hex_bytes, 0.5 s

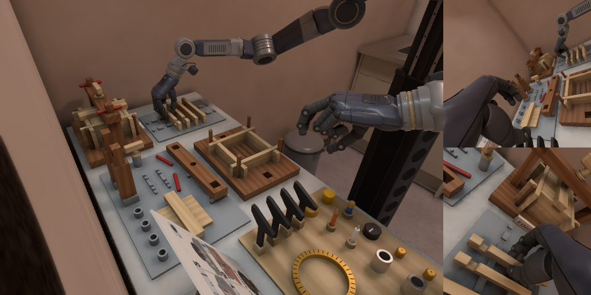R -198 503 900, 8 100 6, -83 10 -55, 9, tips 15 33 125, 24 56 127, 7 57 126, -10 40 66, -22 39 60. L 184 294 431, -43 88 20, 80 47 -37, 46, tips 15 -16 124, 24 -78 125, 6 -78 125, -10 -40 66, -22 -39 60. Base. Camera 549, 0 59 81, 100 0 0

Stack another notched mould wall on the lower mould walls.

8067E6734800800800FFF81B8E97937E67A07CA7F37A87BE8028027C780E8057CB800800800800800800837800800800800800800800800800800800800800800800800800800
